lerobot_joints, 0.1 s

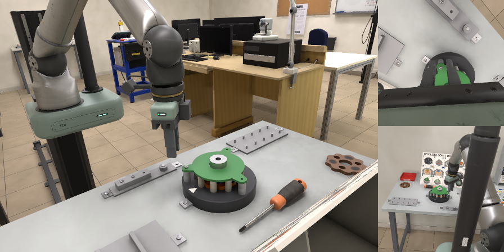R joints -24 43 -16 86 13 53 139, 614 133 112, 0 0 -100, -70 71 0, 20. Torso joints 571. Base. Camera 1055 -118 389, -76 51 -40, 58 81 -6
{"j1.pos": -23.6, "j2.pos": 43.1, "j3.pos": -15.8, "j4.pos": 86.0, "j5.pos": 13.5, "j6.pos": 52.8, "j7.pos": 139.1, "grip.pos": 18, "t1.pos": 570.6, "forward.pos": 0.0, "left.pos": 0.0, "turn_left.pos": 0.0}

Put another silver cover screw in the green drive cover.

{"j1.pos": -19.9, "j2.pos": 40.2, "j3.pos": -11.2, "j4.pos": 90.6, "j5.pos": 9.4, "j6.pos": 50.1, "j7.pos": 120.2, "grip.pos": 18, "t1.pos": 570.6, "forward.pos": -0.1, "left.pos": 0.0, "turn_left.pos": 0.0}
